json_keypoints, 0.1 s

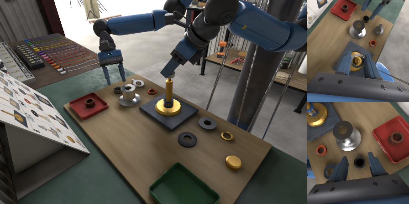R 566 -337 73, 19 54 -82, 94 -34 0, 53. L 505 -93 185, 20 -54 -82, -94 -35 0, 34. Base. Camera 886 257 441, -53 -60 -60, -73 68 -3
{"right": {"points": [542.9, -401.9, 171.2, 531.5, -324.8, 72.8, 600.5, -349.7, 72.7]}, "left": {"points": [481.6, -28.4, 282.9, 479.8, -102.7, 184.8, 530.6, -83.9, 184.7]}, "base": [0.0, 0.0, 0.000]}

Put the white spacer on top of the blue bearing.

{"right": {"points": [542.9, -402.1, 169.4, 531.6, -325.0, 71.1, 600.6, -349.9, 71.0]}, "left": {"points": [481.1, -28.6, 279.3, 483.9, -101.0, 181.1, 525.8, -85.6, 181.0]}, "base": [0.0, 0.1, 0.000]}
